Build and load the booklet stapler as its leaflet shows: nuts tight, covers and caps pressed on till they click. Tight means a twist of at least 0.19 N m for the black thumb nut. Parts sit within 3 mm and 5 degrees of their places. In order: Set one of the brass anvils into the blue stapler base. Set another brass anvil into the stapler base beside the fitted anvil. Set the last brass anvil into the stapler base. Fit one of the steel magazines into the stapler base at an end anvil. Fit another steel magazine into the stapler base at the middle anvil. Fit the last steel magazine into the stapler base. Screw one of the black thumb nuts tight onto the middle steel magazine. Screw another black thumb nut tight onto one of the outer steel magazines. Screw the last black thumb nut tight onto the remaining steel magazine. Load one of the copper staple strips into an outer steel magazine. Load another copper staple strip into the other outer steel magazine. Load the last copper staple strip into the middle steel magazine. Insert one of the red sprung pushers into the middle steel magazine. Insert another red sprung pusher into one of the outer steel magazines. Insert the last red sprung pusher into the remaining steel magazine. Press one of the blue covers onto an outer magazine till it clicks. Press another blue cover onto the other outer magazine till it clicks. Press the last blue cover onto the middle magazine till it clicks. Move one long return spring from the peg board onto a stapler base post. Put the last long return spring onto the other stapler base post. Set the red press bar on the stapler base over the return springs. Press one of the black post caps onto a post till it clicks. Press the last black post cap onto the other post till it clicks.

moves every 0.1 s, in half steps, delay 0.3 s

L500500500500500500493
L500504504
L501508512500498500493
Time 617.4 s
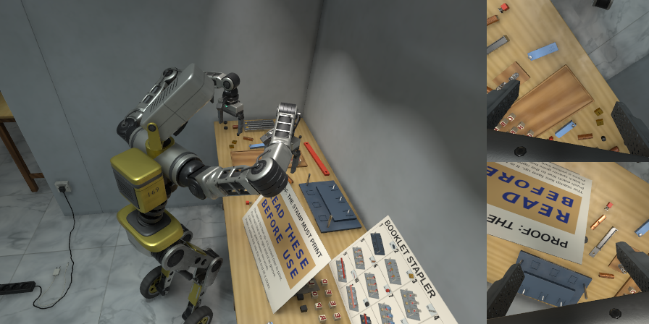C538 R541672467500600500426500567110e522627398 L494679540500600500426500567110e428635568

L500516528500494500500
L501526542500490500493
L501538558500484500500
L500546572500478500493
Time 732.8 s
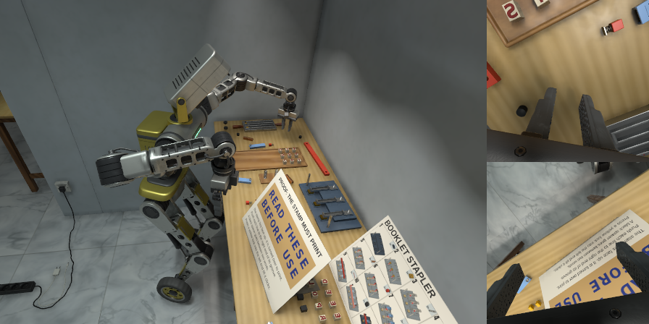C538 R492672419500600500522500598110e422627402 L573730620500600500414500550029e502662630

L481500505500502500500
L463500512500504500500
L443500519500504500500
L422500525500508500500
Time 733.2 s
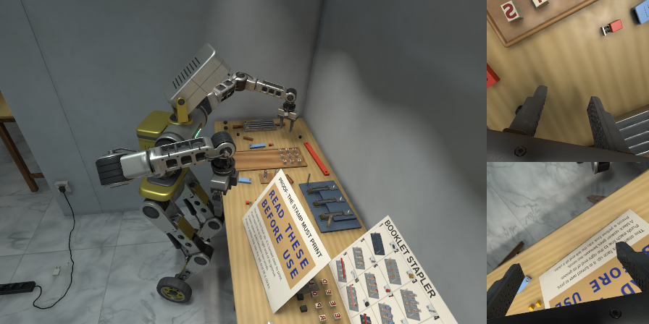C538 R492672419500600500522500598110e422627402 L572730620500600500414500550050e502662630

L405500530500512500500
L393500533500514500500
L388500534499514502500
L388500534499516502500e387558516
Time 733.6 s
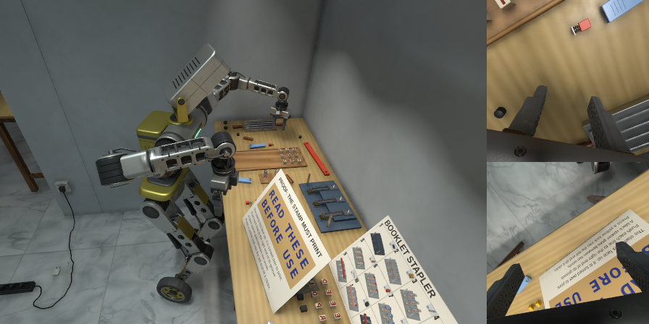C538 R492672419500600500522500598110e422627402 L560730624500600500416500554050e489665638

L387500536499518502500e385558504
L386502535499518502500e383552493
L385502537499518502500e384540483
L386504535499518502500e387522475
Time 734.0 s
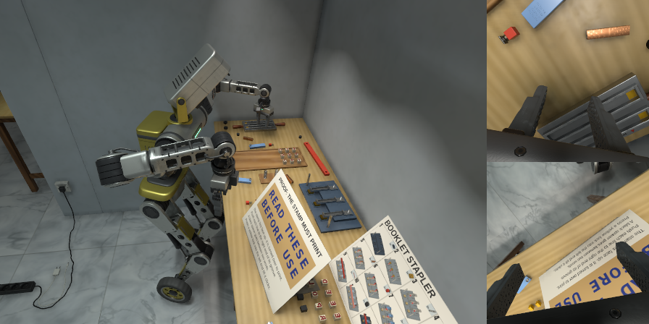C538 R492672419500600500522500598110e422627402 L536730632501600500422500563050e464676645

L387504536501516503500e389500470
L393506533501514503500e395480466
L402510531499510502500e409476463
L422514525499508502500e428482465
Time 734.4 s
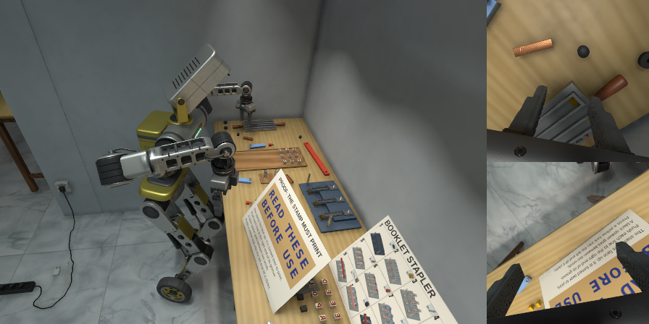C538 R492672419500600500522500598110e422627402 L510730639501600500432501573050e439685641

L441518518500506500500e450494470
L463520511e467500479
L483518506e487506489
L495510502
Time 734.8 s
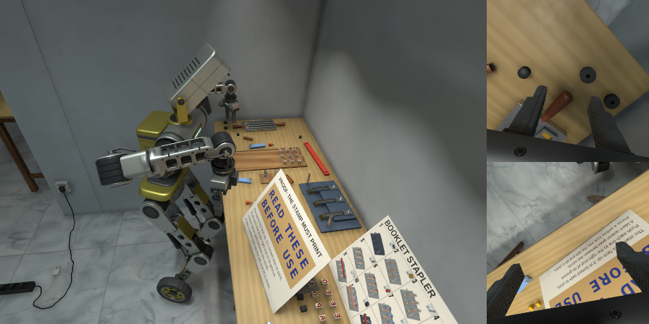C538 R491672419500600500522500598110e422627402 L489732646500600500438500579050e418681633

hold
hold
hold
L499506502500500500493
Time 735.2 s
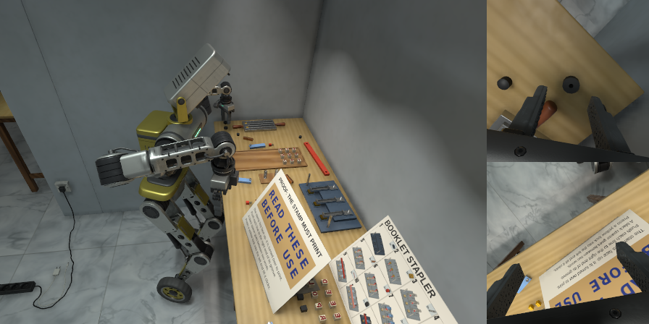C538 R492672419500600500522500598110e422626402 L484736647500600500439500579050e414682630

L499516504
L498532506499500502496
L498542506e503496503
L500542504e503480508
L499536502e505470510
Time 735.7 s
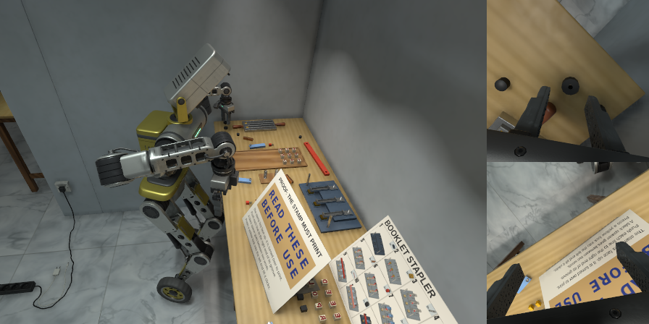C538 R492672419500600500522500598110e422627402 L484737648500600500439500579043e414682630

L500526500e503476508
L500516500e503488503
L500508500e502496501
L500504500e500498500
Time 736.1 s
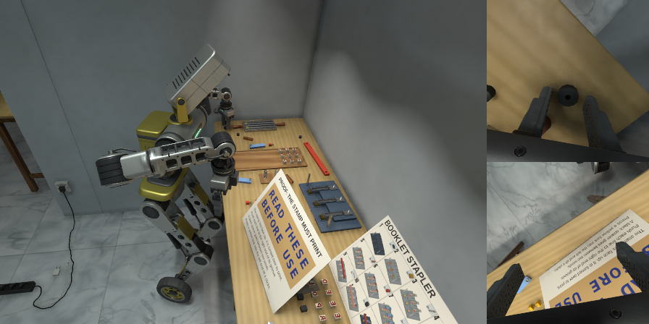C538 R492672419500600500522500598110e422627402 L484746649499600500439500579038e415679632

Le500500500
hold
L500498500500502500493
hold
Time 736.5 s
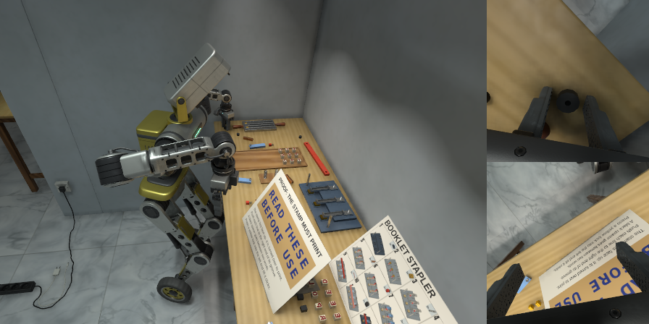C538 R492672419500600500522500598110e422626402 L484749649500600500439500579038e416677632

L500500500500500500493
hold
L500500500500500500493
hold
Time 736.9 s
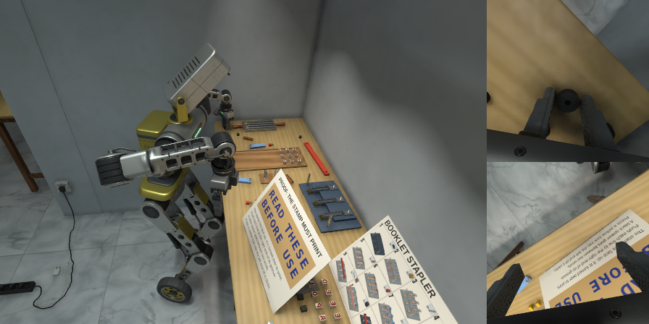C538 R492672419500600500522500598110e422626402 L484749649500600500440500580031e416677632

hold
hold
L500494500e499488502
L500484500e501480503
L500470500e501472503
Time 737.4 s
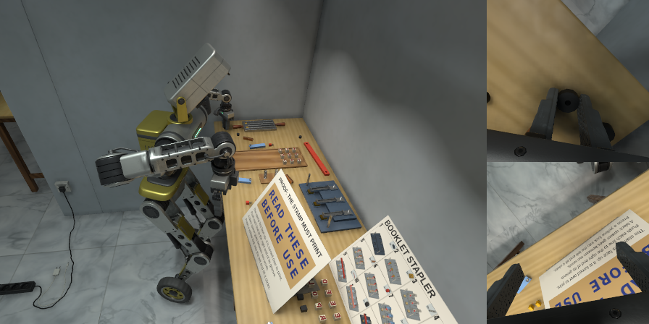C538 R492672419500600500522500598110e422626402 L484749649500600500440500580024e416677632

L500458500e494470500
L500444500
L500434500
L500438500
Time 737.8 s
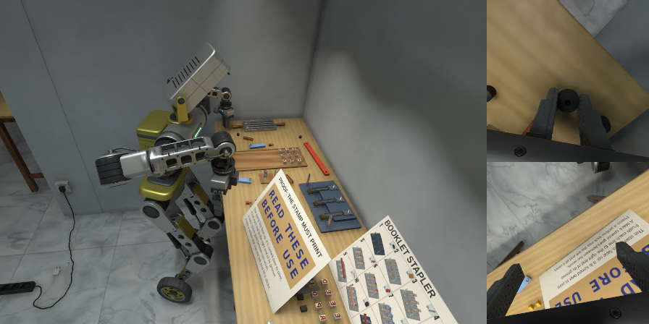C538 R492672419500600500522500598110e422626402 L484744649500600500440500580024e416673633

L500448500
L500464500e494498498
L500480500
L502492501
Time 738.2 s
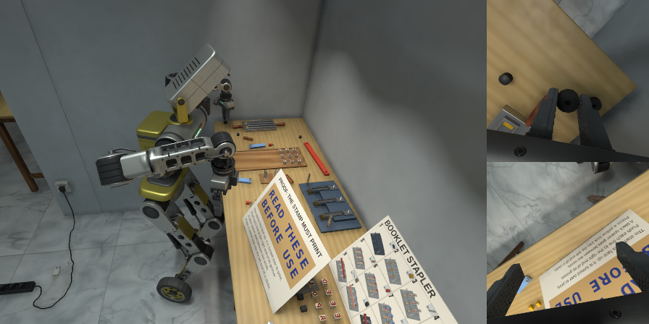C538 R492672419500600500522500598110e422627402 L484730649500600500440500580024e414668632

hold
hold
hold
B500500498
